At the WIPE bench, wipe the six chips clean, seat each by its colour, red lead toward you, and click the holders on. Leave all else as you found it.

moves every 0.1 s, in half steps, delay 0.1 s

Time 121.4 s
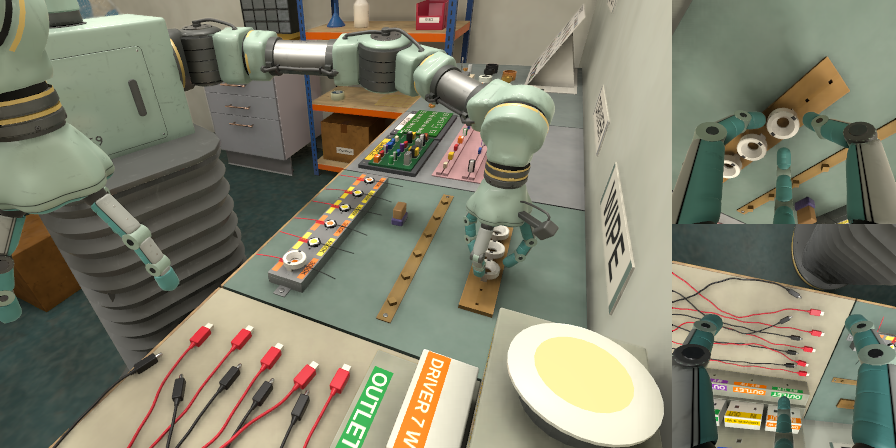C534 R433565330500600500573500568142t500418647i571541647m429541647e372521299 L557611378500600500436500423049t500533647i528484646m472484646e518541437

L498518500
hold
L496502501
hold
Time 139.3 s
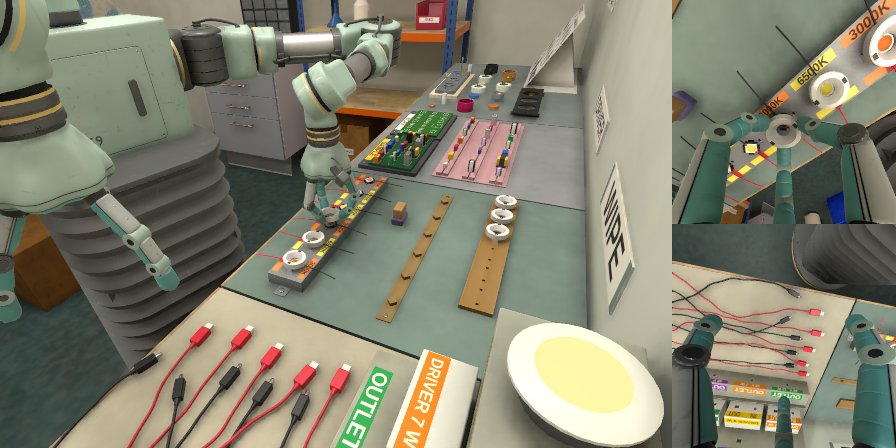C534 R433565330500600500573500568142t500418647i571541647m429541647e372522299 L490607416500600500435500424033t500524645i522487646m479488646e519540480

L498518502
L498522500
L498526500i464519475
L500530500
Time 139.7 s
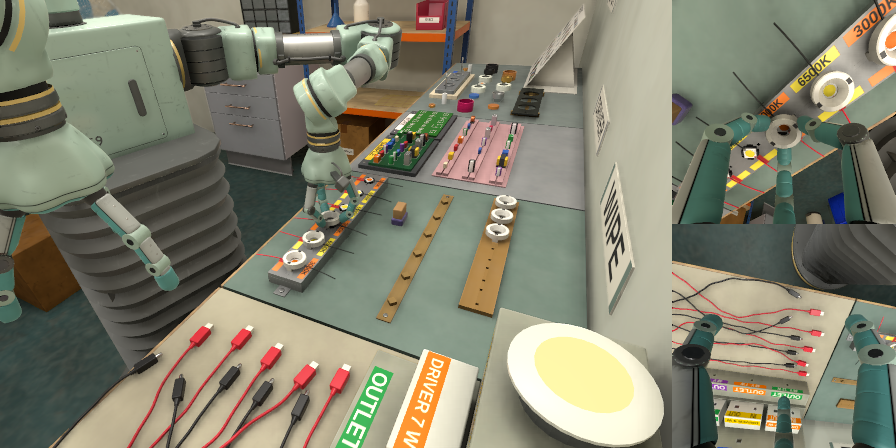C534 R433565330500600500573500568142t500418647i571541647m429541647e372522299 L489609417500600500435500424033t500524645i522487646m478488646e519542480

L500530502
L500526502i466521476
hold
hold
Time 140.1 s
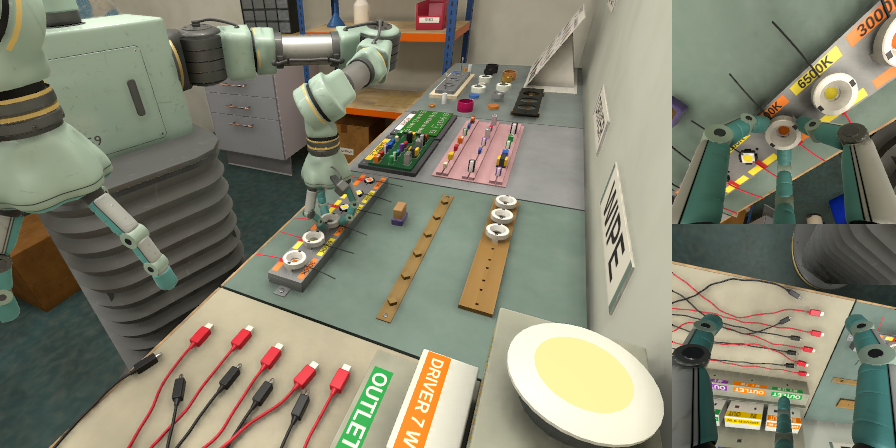C534 R433565330500600500573500568142t500418647i571541647m429541647e372522299 L489611416500600500435500424033t500524645i521487645m478488646e519543479

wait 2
L500514502
L500506502
L498500502
L498494500
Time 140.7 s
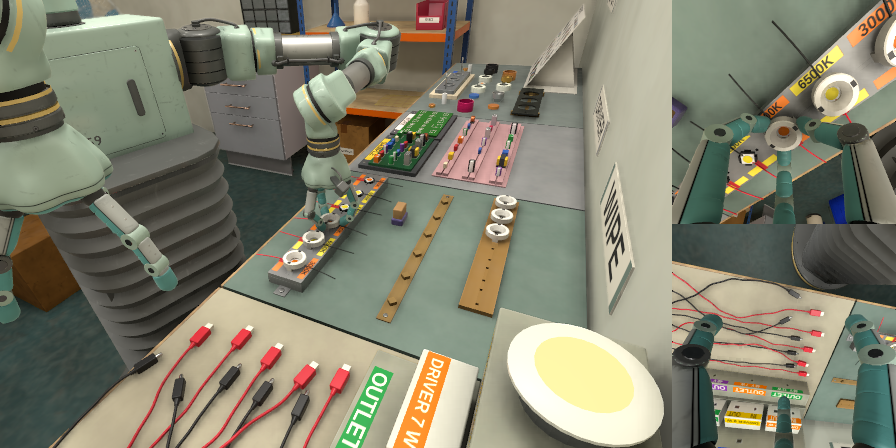C534 R433565330500600500573500568142t500418647i571541647m429541647e372522299 L489611416500600500435500424033t500524645i521487645m478488646e519543479

L498492500
hold
L498494500
hold
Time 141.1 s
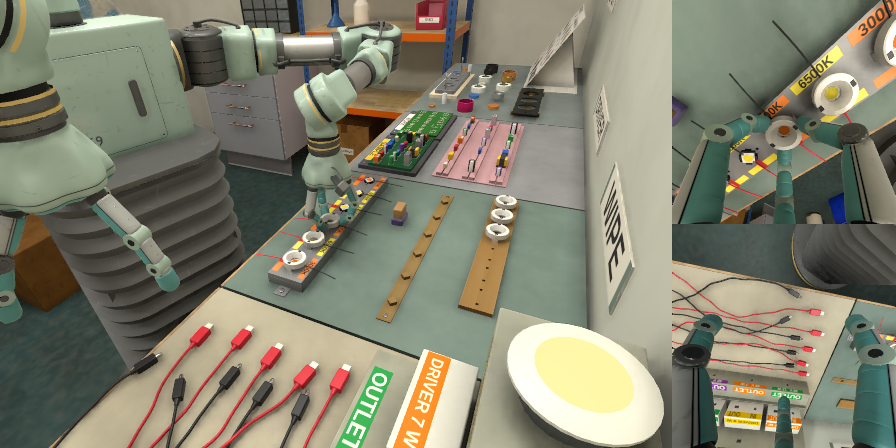C534 R433565330500600500573500568142t500418647i571541647m429541647e372522299 L489611416500600500435500424033t500524645i521487645m478488646e519542479

hold
hold
hold
L498498500
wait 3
Lt500483492i478513488m524513487
Lt500497499i496503499m505503499
Lt500501500i501500500m499500500
Lt500502500i502499500m498499500
Lt500503500i502498500m498498500
Lt500504500i503498500m496497500
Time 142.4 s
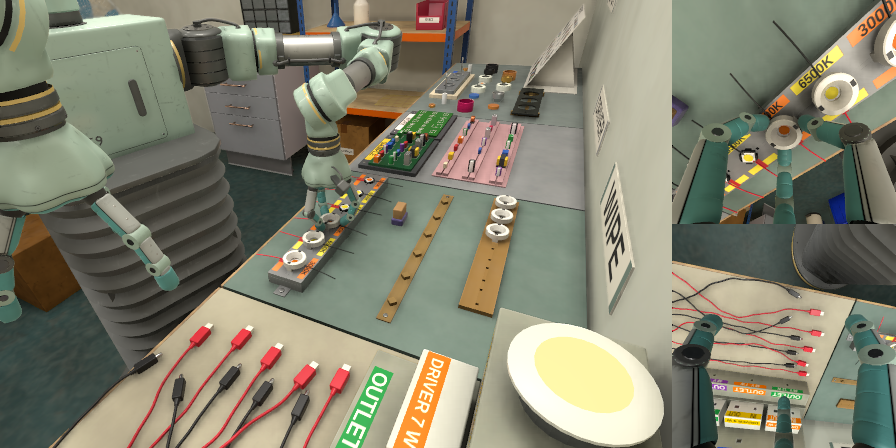C534 R433565330500600500573500568142t500418647i571541647m429541647e372522299 L489611416500600500435500424040t500528646i524486646m475487647e519542479

Lt500505501i504498501m495497500
Lm497498500
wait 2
L498492500i501500500
L498478500
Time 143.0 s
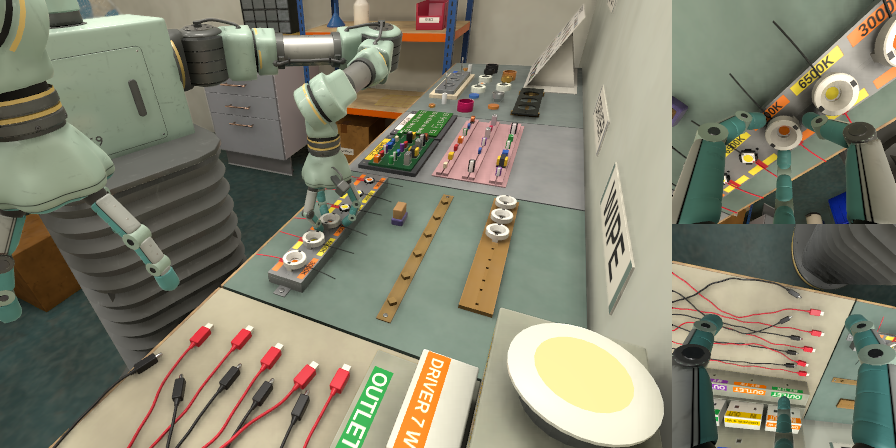C534 R433565330500600500573500568142t500418647i571541647m429541647e372522299 L489611416500600500435500424048t500532647i528484647m472484647e519542479

L500462500
L504448499
L516444497
L536456494t500501500
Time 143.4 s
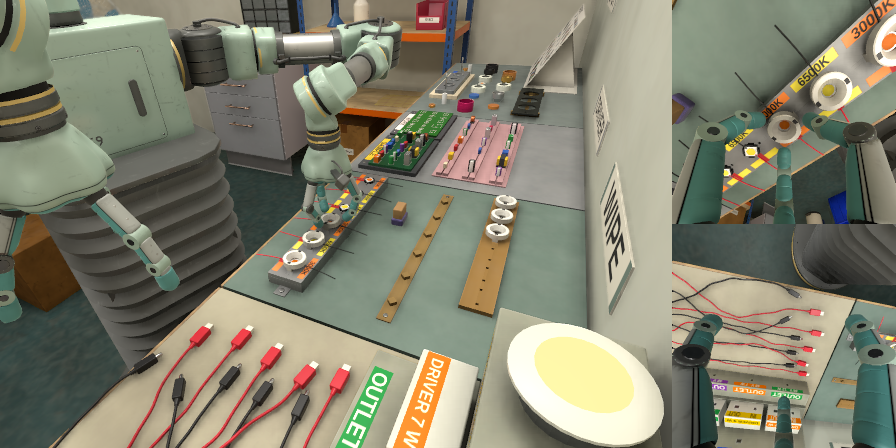C534 R433565330500600500573500568142t500418647i571541647m429541647e372522299 L490606416500600500435500424049t500532647i528484647m472484647e519539480

L563472490
L594486488
L617492485
L633496483
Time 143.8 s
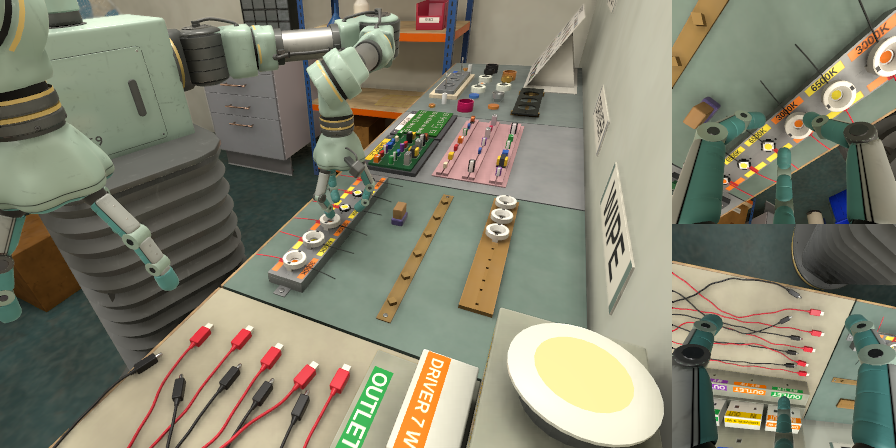C534 R433565330500600500573500568142t500418647i571541647m429541647e372522299 L500601415500600500435500424049t500533647i528484647m472484647e519537483

L639496482
L641496481500498498500
L643496481
L643496481
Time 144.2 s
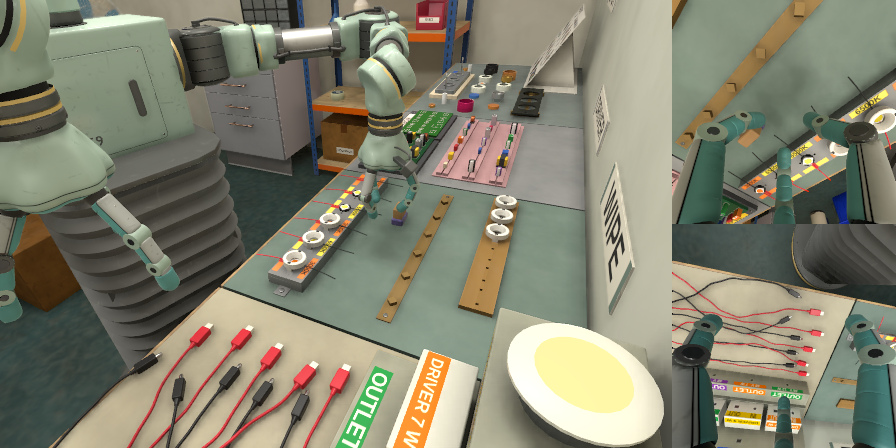C534 R433565330500600500573500568142t500418647i571541647m429541647e372522299 L522601412499600500435500424049t500533647i528484647m472484647e519536481

L643496481
L643496481
L641498481
L639500482
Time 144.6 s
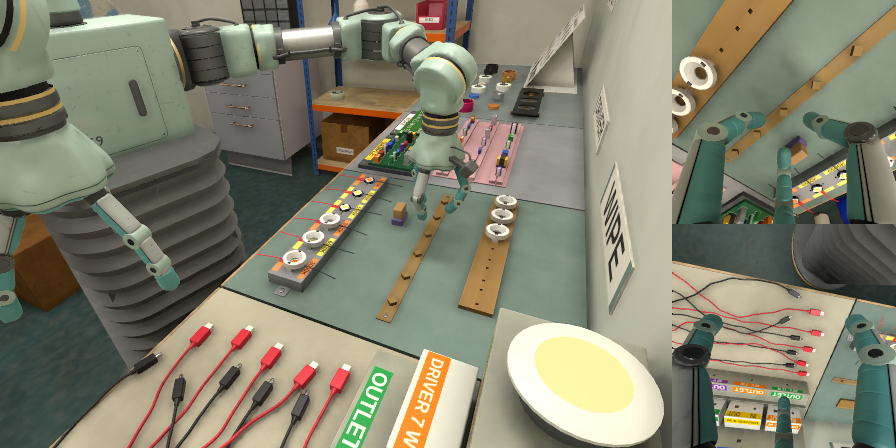C534 R433565330500600500573500568142t500418647i571541647m429541647e372522299 L544601408499600500436500424049t500533647i528484647m472484647e520535473

L632508484500498498500
L614522485
L590534489
L558540493
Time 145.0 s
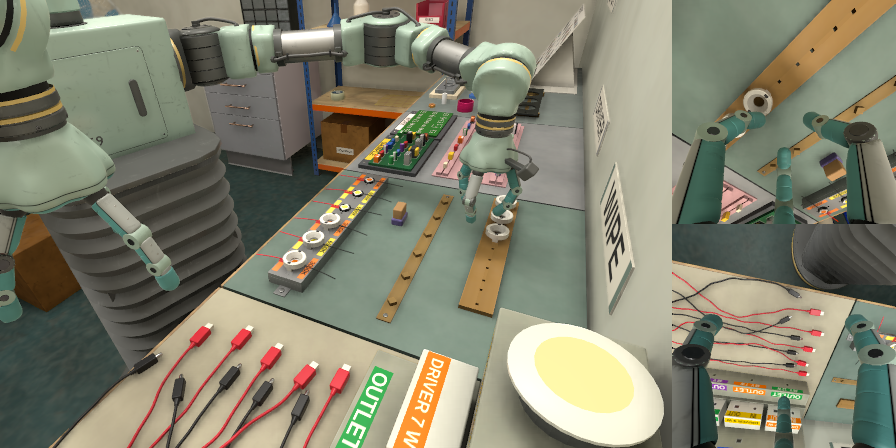C534 R434565330500600500573500568142t500418647i571541647m429541647e372522299 L565603406499600500436499423049t500533647i528484647m472484647e521537459

L532536497
L512522499
hold
hold
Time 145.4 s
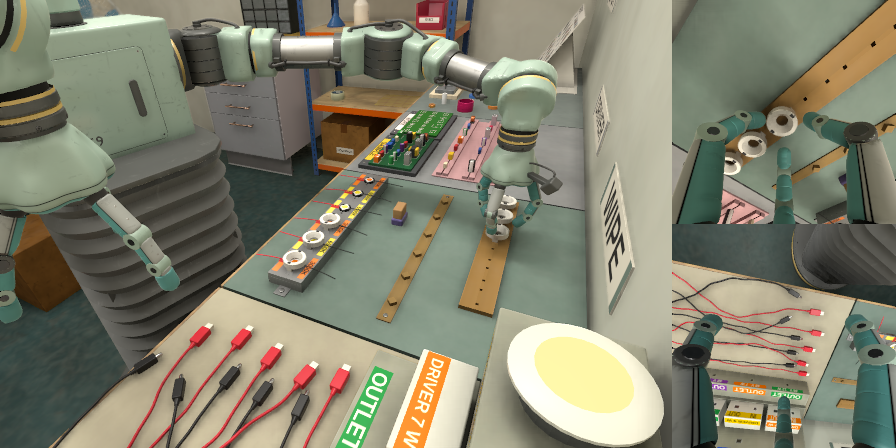C534 R434565330500600500573500568142t500418647i571541647m429541647e372522299 L571609405499600500436500423049t500533647i528484647m472484647e521540455

L496498501500500498500
hold
hold
hold
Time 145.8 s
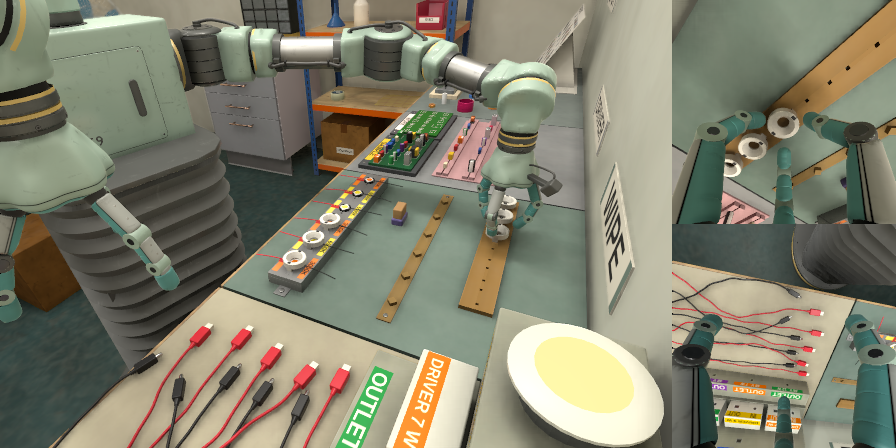C534 R433565330500600500573500568142t500418647i571541647m429541647e372522299 L571609405500600500436500423049t500533647i528484647m472484647e521540455

hold
hold
hold
L494496501
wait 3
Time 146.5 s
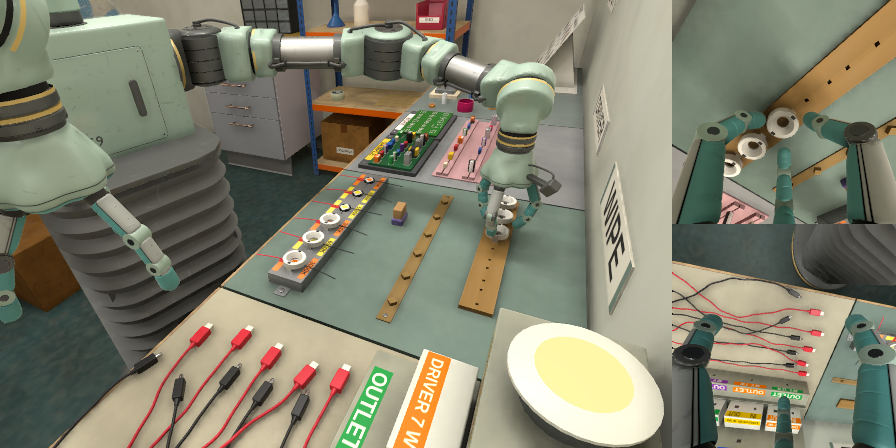C534 R433565330500600500573500568142t500418647i571541647m429541647e372522299 L570609405500600500436500423049t500533647i528484647m472484647e521540455

L496504501
L496514501
L496522501
L496524501
hold
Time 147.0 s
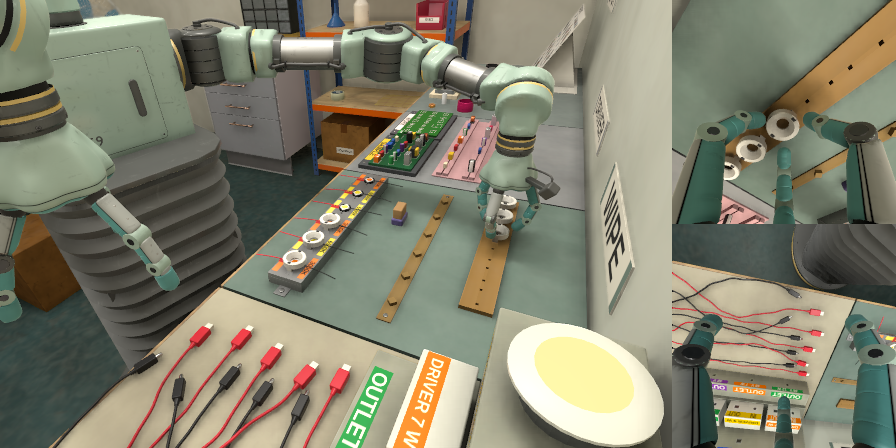C534 R433565330500600500573500568142t500418647i571541647m429541647e372522299 L570612405500600500436500423049t500533647i528484647m472484647e521542455

hold
hold
L496498501
hold
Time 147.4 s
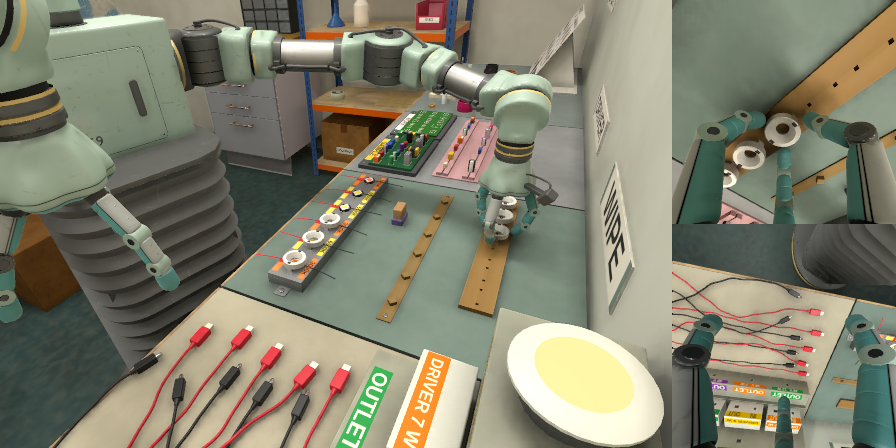C534 R433565330500600500573500568142t500418647i571541647m429541647e372522299 L570614405500600500436500423049t500533647i528484647m472484647e521542455

hold
Lt500495500i495503500m505502500
hold
Lt500495500m505503500
Lt500495500i495503500m504503500
Lt500495500i495503500m504503500
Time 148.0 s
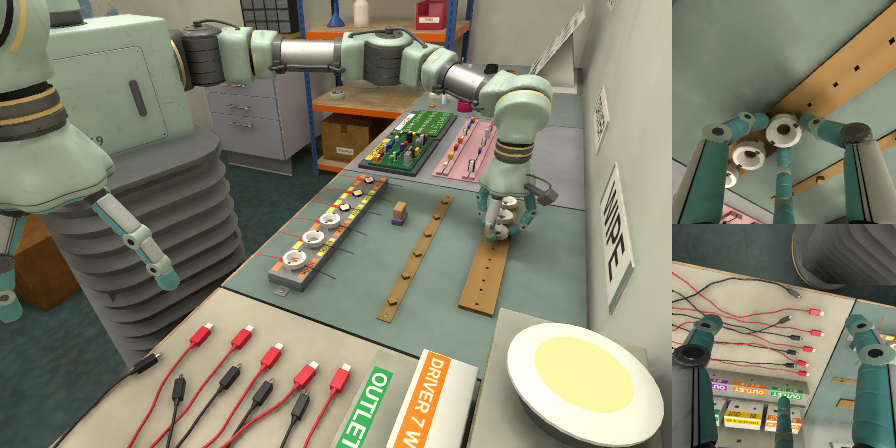C534 R433565330500600500573500568142t500418647i571541647m429541647e372522299 L571614405500600500436500423040t500528647i524486647m476486647e521542455

Lt500499500i499501500m501501500
Lt500489496i485509493m515509493
Lt500478489i471516482m528516483
Lt500469483i463521472m537521473
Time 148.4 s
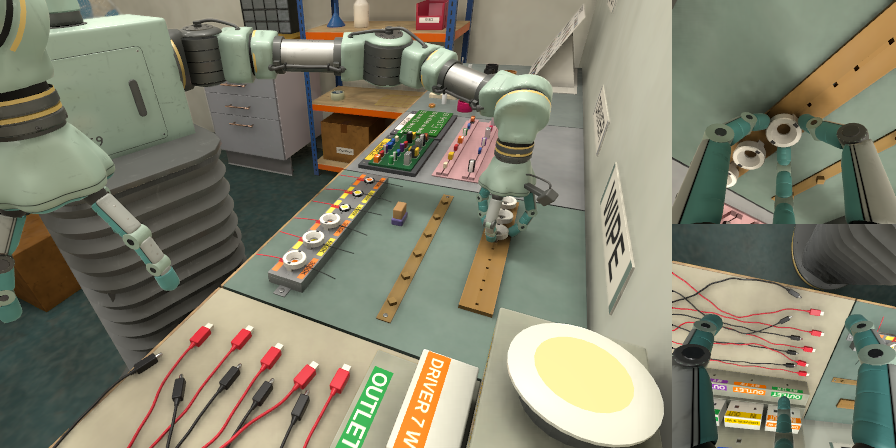C534 R433565330500600500573500568142t500418647i571541647m429541647e372522299 L571614405500600500436500423036t500526647i523487647m478487647e521542455

Lt500473485i466519476m533519477
L496488501t500479490i473515484m526515484
L496476501t500480491i474515485m526515485
L494456501
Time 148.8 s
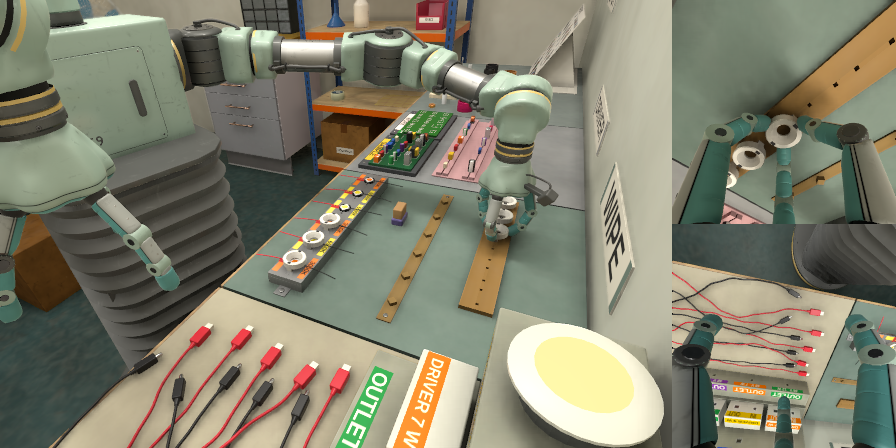C534 R434565330500600500573500568142t500418647i571541647m429541647e372522299 L571613405500600500436500423034t500525646i522487646m478487646e521542455

L492438502
L481434506
L460448513
L431466523
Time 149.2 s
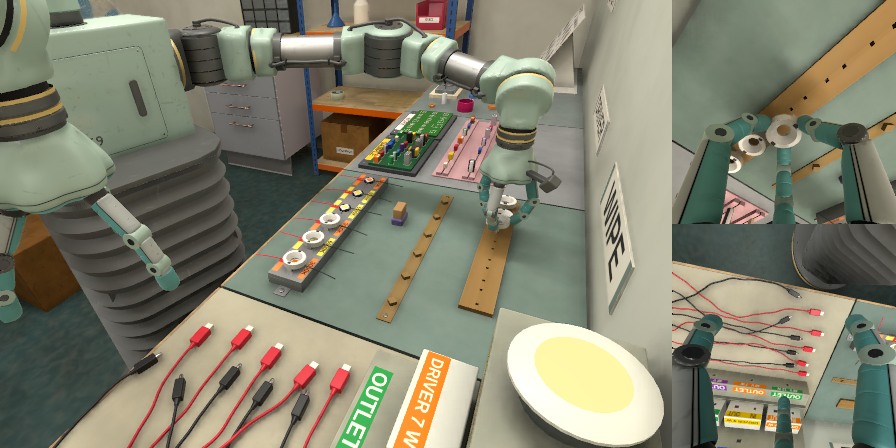C534 R433565330500600500573500568142t500418647i571541647m429541647e372522299 L569605405500600500436500423034t500525646i522487646m478487646e521537459

L401482536
L377490545
L362494551
L354494552t500477488i471517481m530517481
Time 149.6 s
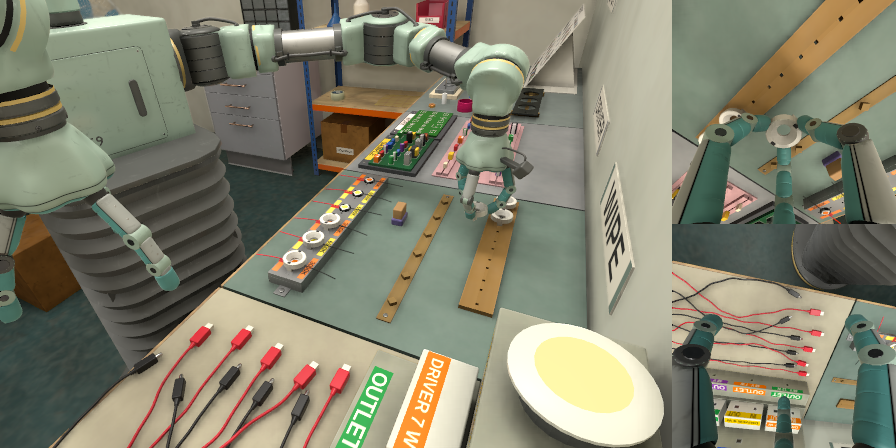C534 R433565330500600500573500568142t500418647i571541647m429541647e372522299 L555603411501600500436500423034t500525646i522487646m478487646e520536475

L350496553t500474487i468519478m533518478
L348496554t500472484i465521474m535520474
L350496553
L350496553m535520475
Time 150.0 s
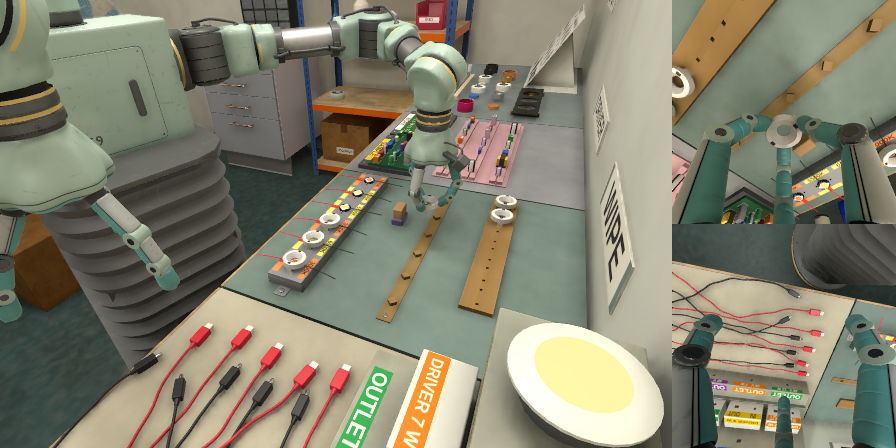C534 R433565330500600500573500568142t500418647i571541647m429541647e372522299 L533603419501600500436500423034t500525646i522488646m479487646e517536489

L350498553500500502500t500472485
L356500552
L365504548
L388508539
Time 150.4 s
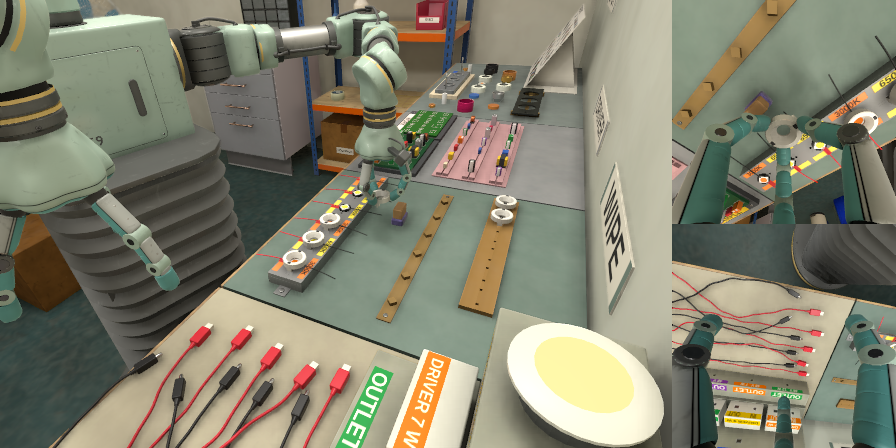C534 R433565330500600500573500568142t500418647i571541647m429541647e372522299 L510603427501600500436500423033t500524645i522487646m479487646e514538498

L416514529
L447514518t500478489i470517481m529517481
L470510511t500481492i474515485m526515485
hold
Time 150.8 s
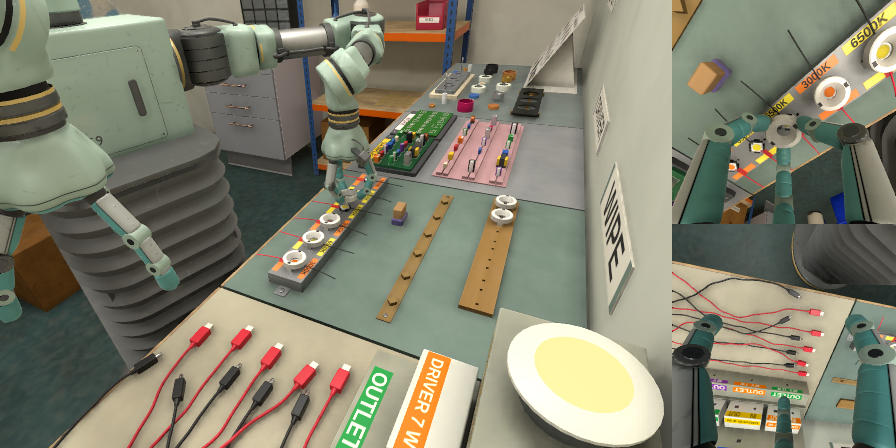C534 R433565330500600500573500568142t500418647i571541647m429541647e372522299 L498605431500600500436500423034t500525645i522487646m479487646e513539500

Lt500480491
L496498501
hold
hold
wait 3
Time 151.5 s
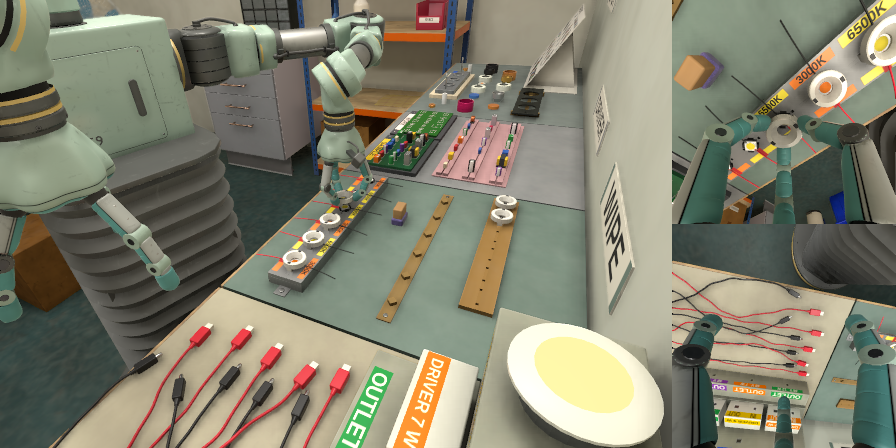C534 R433565330500600500573500568142t500418647i571541647m429541647e372522299 L497605432500600500436500423034t500525646i522488646m479487646e513539500

L500498500
hold
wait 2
L498502500500500502500
L500504500501500504500
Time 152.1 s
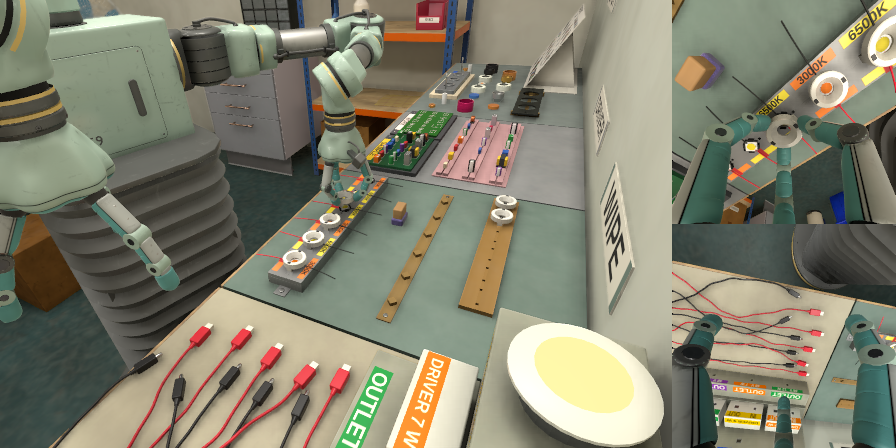C534 R433565330500600500573500568142t500418647i571541647m429541647e372522299 L497606432500600500436500423034t500525646i522488646m479487646e513539500

L500510500501502506500
L502512500501502506500
L500516500
L498518500
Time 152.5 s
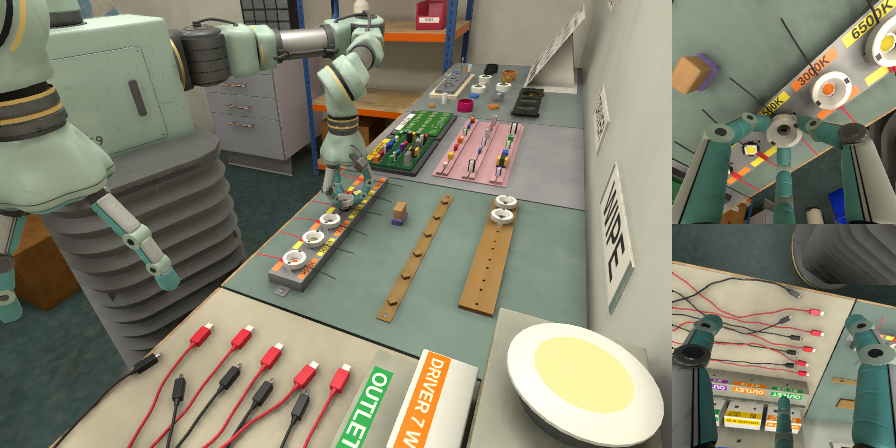C534 R433565330500600500573500568142t500418647i571541647m429541647e372522299 L498608432497600501436498423034t500525646i522488646m479487646e513540500

L498522500
L498524500t500478489i472515483m528515483
L500528500t500475487i469517480m531517480
L500530500t500473486i466519477m534519477
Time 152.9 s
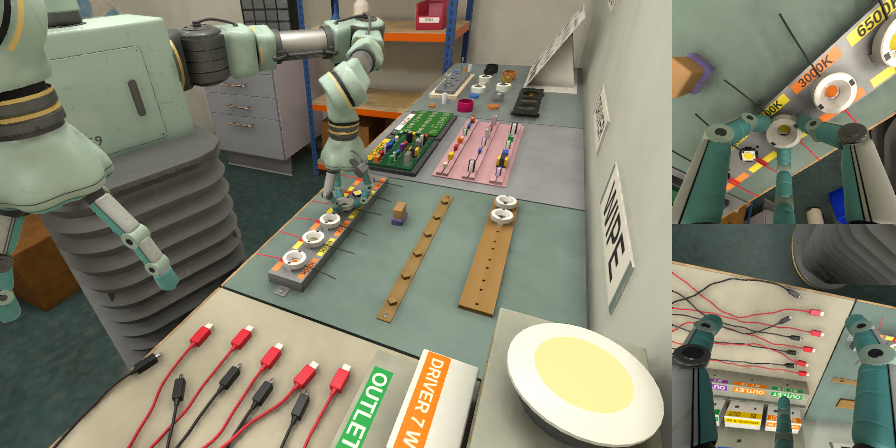C534 R433565330500600500573500568142t500418647i571541647m429541647e372522299 L497610432496600501436498424034t500525646i521487646m478487646e513541499

Lt500472485i465520475m535520475
hold
L500524502
hold
